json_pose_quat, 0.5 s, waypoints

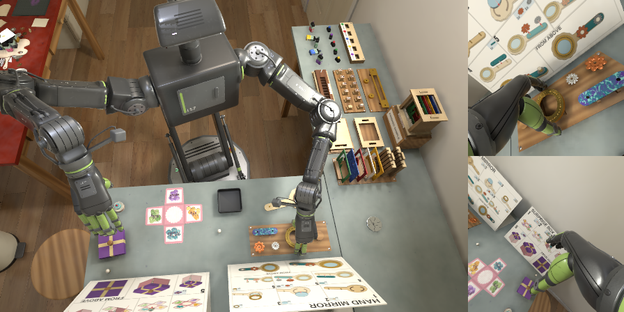R 411 -338 1221, -1 1 -100, 100 -5 -1, 96, tips 15 -12 123, 21 106 124, 4 106 125, -13 107 122, -28 104 102. L 616 156 826, 0 1 -100, -95 32 0, 93, tips 15 7 124, 24 -101 126, 6 -101 126, -10 -40 66, -22 -40 59. Base. Camera 711 -146 1940, -40 17 -90, 38 92 1
{"right": {"position": [0.411, -0.338, 1.221], "rotation": [0.006, -0.726, -0.688, 0.001], "gripper": 0.096, "thumb": [0.015, -0.012, 0.123], "index": [0.021, 0.106, 0.124], "middle": [0.004, 0.106, 0.125], "ring": [-0.013, 0.107, 0.122], "little": [-0.028, 0.104, 0.102]}, "left": {"position": [0.616, 0.156, 0.826], "rotation": [0.002, -0.583, 0.813, 0.003], "gripper": 0.093, "thumb": [0.015, 0.007, 0.124], "index": [0.024, -0.101, 0.126], "middle": [0.006, -0.101, 0.126], "ring": [-0.010, -0.040, 0.066], "little": [-0.022, -0.040, 0.059]}, "base": [0.000, 0.000, 0.000]}

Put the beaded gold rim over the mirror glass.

{"right": {"rotation": [0.005, -0.726, -0.688, 0.002]}, "left": {"position": [0.616, 0.158, 0.825], "gripper": 0.081, "thumb": [0.015, -0.001, 0.124], "index": [0.024, -0.094, 0.126], "middle": [0.006, -0.095, 0.126], "little": [-0.021, -0.040, 0.059]}}
